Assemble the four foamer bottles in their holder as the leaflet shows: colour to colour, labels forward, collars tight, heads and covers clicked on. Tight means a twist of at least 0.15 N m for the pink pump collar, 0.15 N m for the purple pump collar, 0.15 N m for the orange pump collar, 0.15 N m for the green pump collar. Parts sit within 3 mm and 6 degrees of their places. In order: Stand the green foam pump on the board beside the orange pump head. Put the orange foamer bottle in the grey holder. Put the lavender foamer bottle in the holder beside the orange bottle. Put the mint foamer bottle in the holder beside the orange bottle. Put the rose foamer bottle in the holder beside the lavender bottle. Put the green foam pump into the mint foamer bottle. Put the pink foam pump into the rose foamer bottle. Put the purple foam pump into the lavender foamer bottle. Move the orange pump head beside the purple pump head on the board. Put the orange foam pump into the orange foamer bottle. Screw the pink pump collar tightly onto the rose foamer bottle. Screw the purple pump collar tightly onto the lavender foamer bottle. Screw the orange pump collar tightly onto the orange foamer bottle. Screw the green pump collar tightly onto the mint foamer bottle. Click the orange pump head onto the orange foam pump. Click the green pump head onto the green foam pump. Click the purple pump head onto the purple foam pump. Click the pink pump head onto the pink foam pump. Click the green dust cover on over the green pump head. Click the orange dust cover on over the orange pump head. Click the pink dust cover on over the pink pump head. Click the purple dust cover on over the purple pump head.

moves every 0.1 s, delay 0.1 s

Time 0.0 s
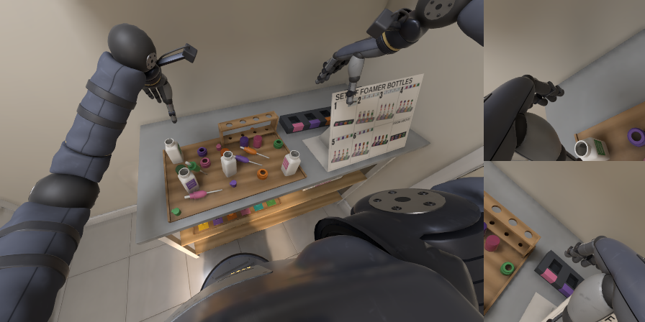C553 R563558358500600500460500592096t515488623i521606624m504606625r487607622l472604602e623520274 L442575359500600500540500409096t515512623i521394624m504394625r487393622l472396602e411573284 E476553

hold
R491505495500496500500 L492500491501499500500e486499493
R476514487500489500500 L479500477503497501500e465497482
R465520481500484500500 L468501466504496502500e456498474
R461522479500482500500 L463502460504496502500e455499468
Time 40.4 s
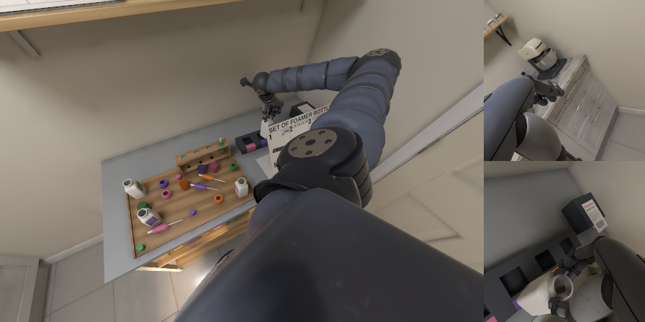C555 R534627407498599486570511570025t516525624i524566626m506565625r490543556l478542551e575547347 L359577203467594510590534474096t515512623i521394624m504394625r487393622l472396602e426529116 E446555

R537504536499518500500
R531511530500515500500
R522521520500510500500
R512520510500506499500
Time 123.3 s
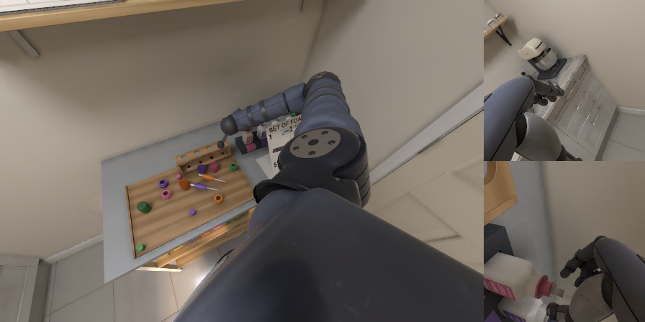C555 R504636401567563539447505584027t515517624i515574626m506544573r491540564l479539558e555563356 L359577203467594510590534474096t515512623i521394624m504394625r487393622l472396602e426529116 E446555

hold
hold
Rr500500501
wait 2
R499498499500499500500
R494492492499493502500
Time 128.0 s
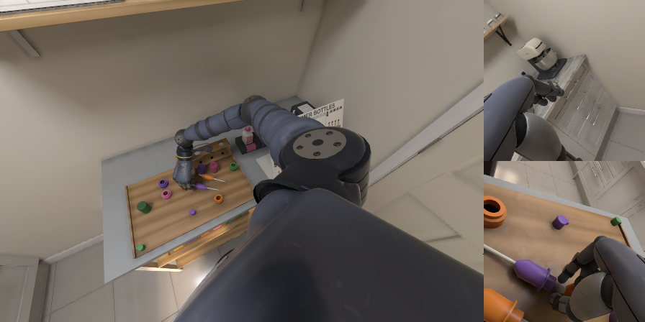C555 R440665334500600500484500401004t515532625i516559626m506544574r491540566l479539559e509580354 L359577203467594510590534474096t515512623i521394624m504394625r487393622l472396602e426529116 E446555

Rt499505500i500494500
Rt500502499
Rt501505498i501494497m500500499r500500499l500500499
Ri501494497m500500497r500500497l500500498
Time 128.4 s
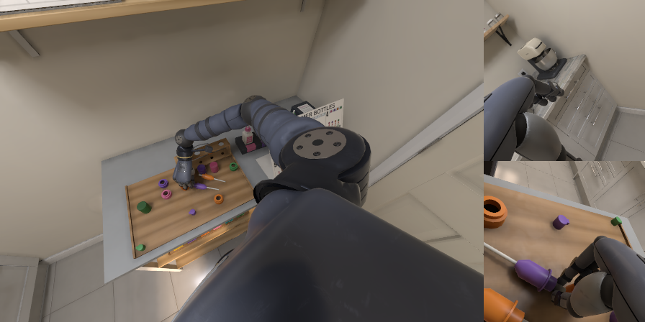C555 R440665334500600500484500401000t515535625i516556627m506544574r491540566l479539559e509580354 L359577203467594510590534474096t515512623i521394624m504394625r487393622l472396602e426529116 E446555

Rt501509498i501493498l500500497
Rt501508499m500500497r500500497
R501497499
R504487494m500500497r499501498l500501498
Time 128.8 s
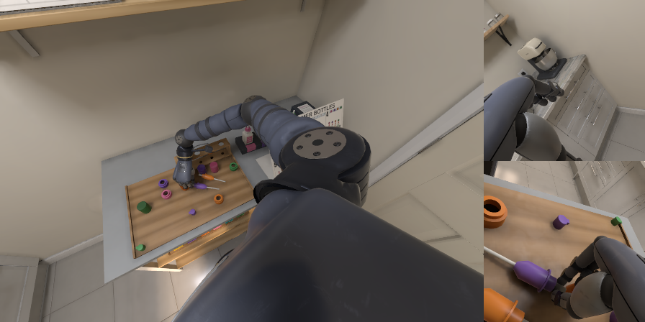C555 R441665334500600500484500401000t515535625i516556627m506544571r491540563l479539557e509579354 L359577203467594510590534474096t515512623i521394624m504394625r487393622l472396602e426529116 E446555

R508476491500502500500
R516470494501508502500e530478513
R525470500501514504500
R530474509501520506500
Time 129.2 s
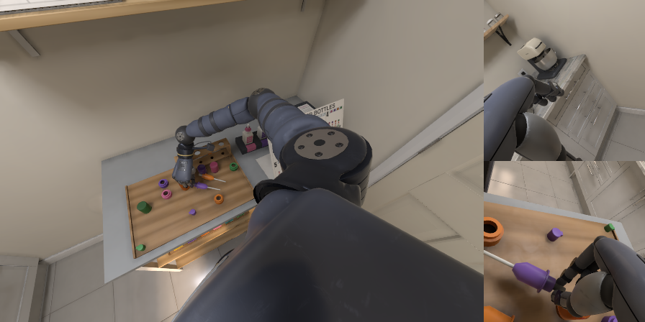C555 R446655331498600501476501403000t515535625i516556627m506544568r490541561l478540555e523571359 L359577203467594510590534474096t515512623i521394624m504394625r487393622l472396602e427529116 E446555

R531480516502525506500
R531485520503527506500
R530487522504526506500
R530487522505526506500
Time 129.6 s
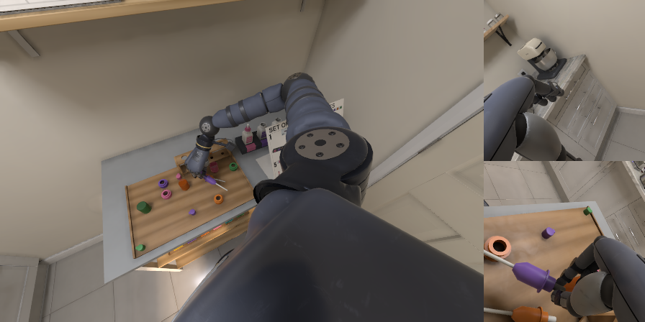C555 R459646339490599508442501418000t515535625i516556627m506544568r490541561l478540555e548562358 L359577203467594510590534474096t515512623i521394624m504394625r487393622l472396602e426529116 E446555

R529487522505526505500
R530488522506526504500
R530489522507526504500
R528488521506525503500
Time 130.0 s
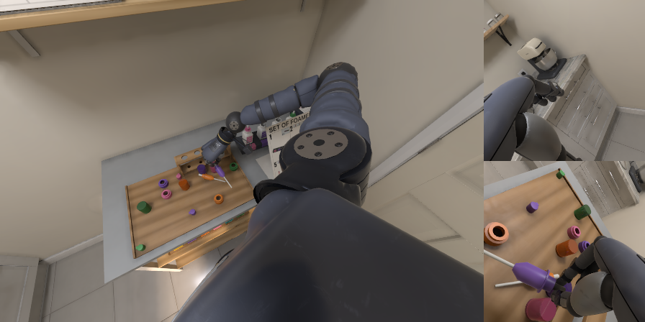C555 R472641349489597522415502448000t515535625i516556627m506544568r490541561l478540555e568553351 L359577203467594510590534474096t515512623i521394624m504394625r487393622l472396602e426529116 E446555

R526488520506525502500
R525489521507525502500
R526489521507525501500
R527488522507526501500
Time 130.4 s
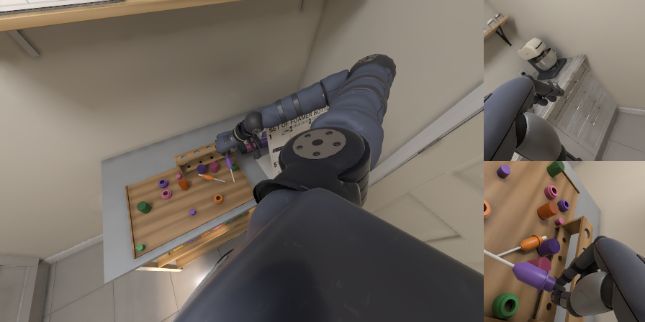C555 R484635359496594534402502483000t515535625i516556627m506544568r490541561l478540555e578547344 L359577203467594510590534474096t515512623i521394624m504394625r487393622l472396602e426529116 E446555

R527487523508526500500e518497485
R527487523508527499500
R527487524508527498500
R527488524508526497500
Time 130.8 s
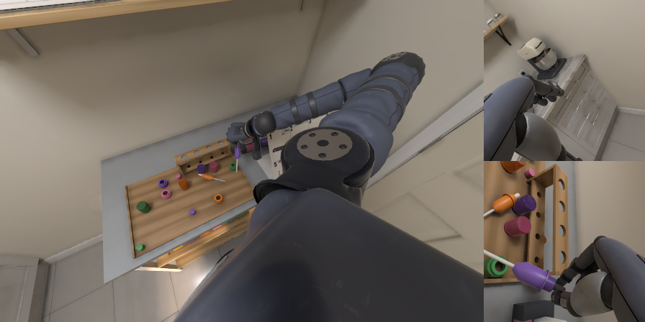C555 R497629369512589543403501523000t515535625i516556627m506544568r490541561l478540555e585545338 L359577203467594510590534474096t515512623i521394624m504394625r487393622l472396602e426528116 E446555

R527488524507526496500
R527488524507527496500
R527488524506527495500
R526488525506527494500
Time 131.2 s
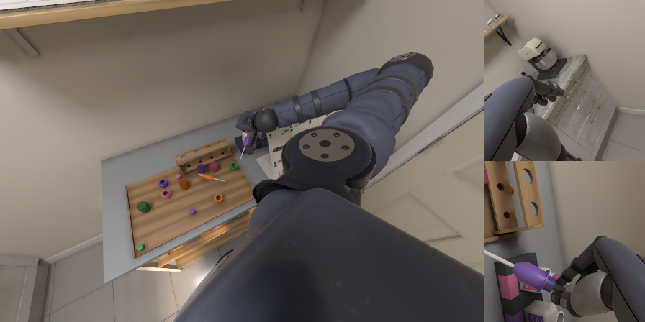C555 R510623380533584543420501560000t515535625i516556627m506544568r490541561l478540555e585545338 L359577203467594510590534474096t515512623i521394624m504394625r487393622l472396602e426528116 E446555

R526488525505526493500
R527489525504526493500
R527489526504527492500
R527488526503527492500
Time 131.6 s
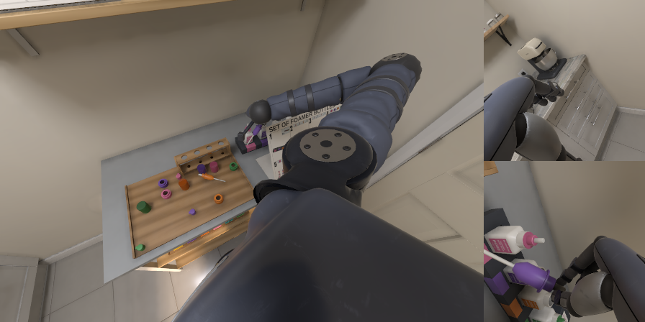C555 R523618390556577531450502586000t515535625i516556627m506544568r490541561l478540555e581547342 L359577203467594510590534474096t515512623i521394624m504394625r487393622l472396602e426528116 E446555

R526488526502526492500
R527489527501526492500
R528490527501527492500
R526495525500524492500
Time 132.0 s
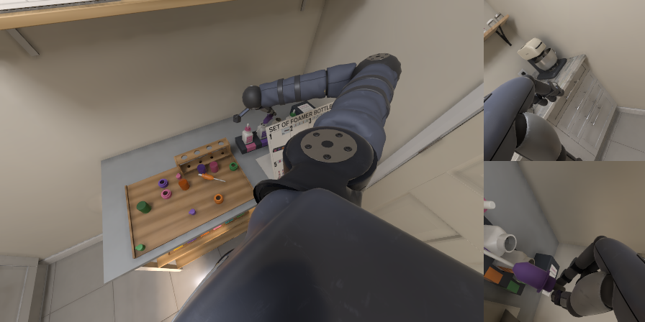C555 R536612401572569507489502599000t515535625i516556627m506544568r490541561l478540555e574549348 L359577203467594510590534474096t515512623i521394624m504394625r487393622l472396602e427528116 E446555

R522502522499519493500
R514504514499512496500e487502509
Re494499504
hold
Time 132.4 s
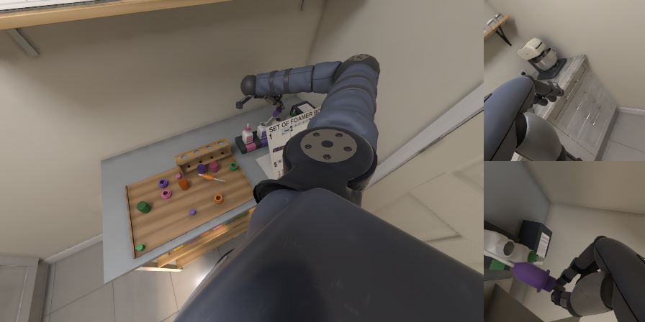C555 R544613408577563487514503599000t515535625i516556627m506544568r490541561l478540555e568551351 L359577203467594510590534474096t515512623i521394624m504394625r487393622l472396602e426528116 E446555

R500500499
R500500500501500500500
hold
R499500501
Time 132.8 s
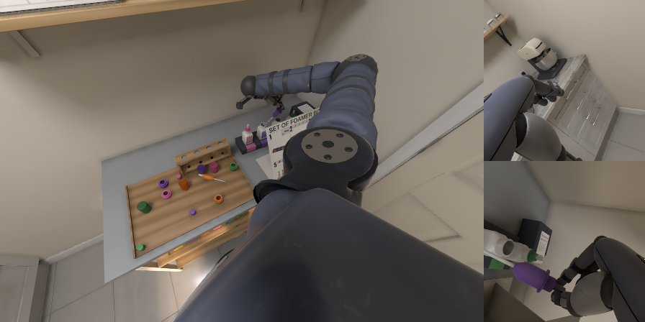C555 R544613408577563488514502599000t515535625i516556627m506544568r490541561l478540555e568551351 L359577203467594510590534474096t515512623i521394624m504394625r487393622l472396602e426529116 E446555

R498499504
R496499506
R493506503
R491513501
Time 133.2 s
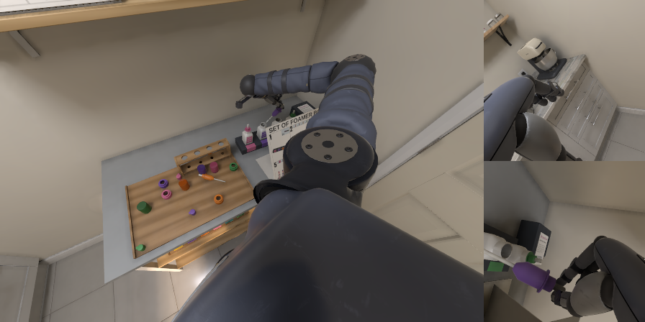C555 R543613409577563488514502599000t515535625i516556627m506544568r490541561l478540555e566552352 L359577203467594510590534474096t515512623i521394624m504394625r487393622l472396602e426529116 E446555

R491515501
R489514500
R486508500e486502507
R482502500e485499507
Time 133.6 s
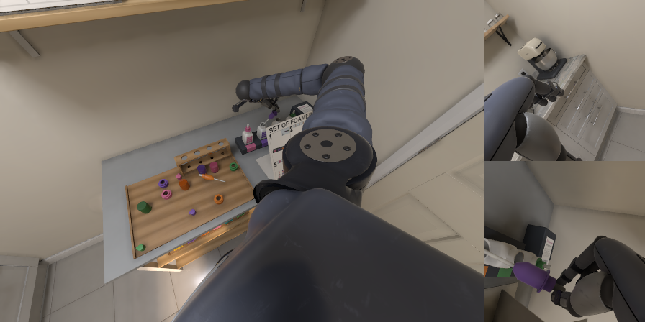C555 R538619409577563488514503599000t515535625i516556627m506544568r490541561l478540555e561553355 L359577203467594510590534474096t515512623i521394624m504394625r487393622l472396602e426529116 E446555

R480499501
R481500501
R482502500
R483504500
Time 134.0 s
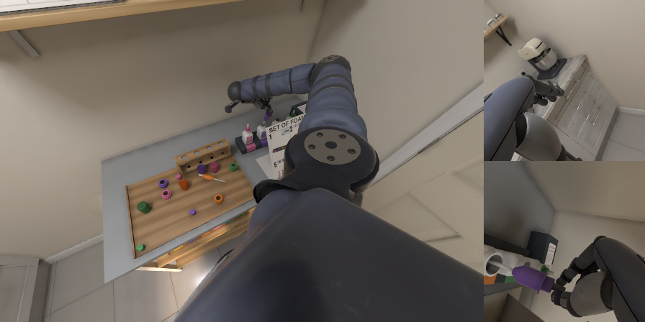C555 R530619410577563488514502599000t515535625i516556627m506544568r490541561l478540555e554554358 L359577203467594510590534474096t515512623i521394624m504394625r487393622l472396602e426529116 E446555

R483505501
R485505501
R491505500
R499506500
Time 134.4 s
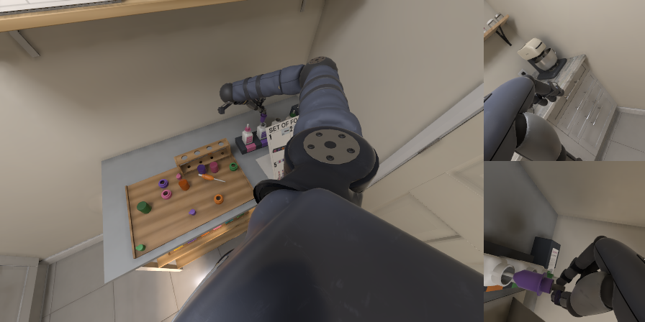C555 R524621410577563488514502599000t515535625i516556627m506544568r490541561l478540555e549555359 L359577203467594510590534474096t515512623i521394624m504394625r487393622l472396602e426529116 E446555

R505508500
R508510499
R506514499
R502517500
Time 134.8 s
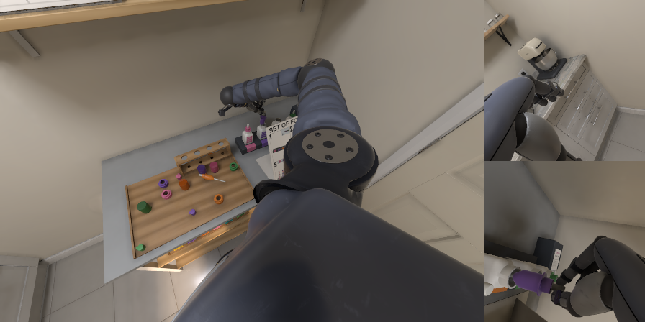C555 R525626410577563488514502599000t515535625i516556627m506544568r490541561l478540555e549557359 L359577203467594510590534474096t515512623i521394624m504394625r487393622l472396602e426529116 E446555

R499519500
R500519500
R500515500
R500510500
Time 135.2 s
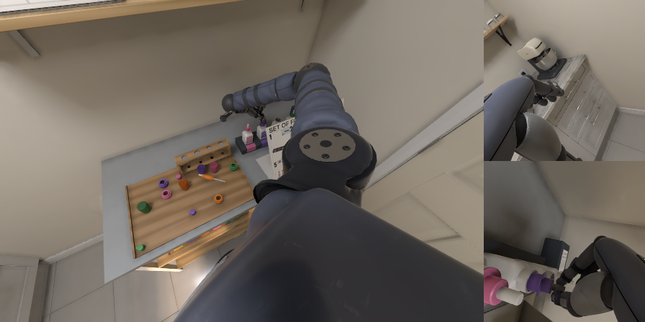C555 R525634410577563488514502599000t515535625i516556627m506544568r490541561l478540555e546560359 L359577203467594510590534474096t515512623i521394624m504394625r487393622l472396602e427529116 E446555

R500505500
hold
hold
hold
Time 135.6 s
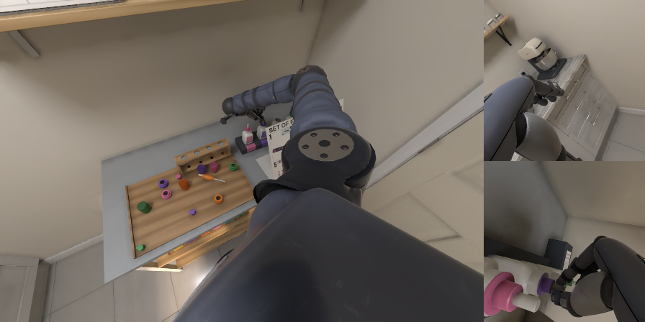C555 R525636410577563488513502599000t515535625i516556627m506544568r490541561l478540555e545561359 L359577203467594510590534474096t515512623i521394624m504394625r487393622l472396602e426529116 E446555

Rt501505499i501495499
R501500500t500501500i500499500
Rt500499500i500501500
Rt500498500i500502500
Rt500497500i499504500
